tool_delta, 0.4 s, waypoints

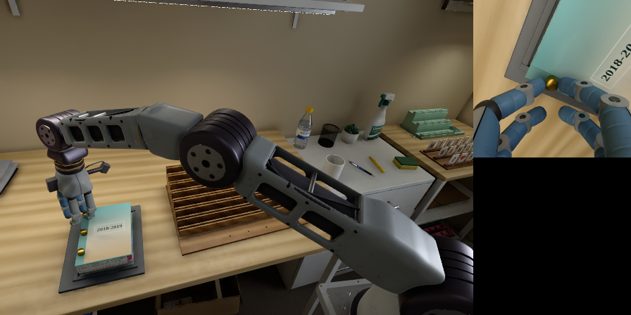R -366 581 489, -7 99 -9, 74 -1 -68, 13, tips 19 -14 147, 18 15 147, -18 15 146, -18 -15 146. Base. Camera 1458, 6 58 81, 100 -10 0

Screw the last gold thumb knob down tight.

R500503503498500483501t500498500i500499499m500493500r500508500 B500500500
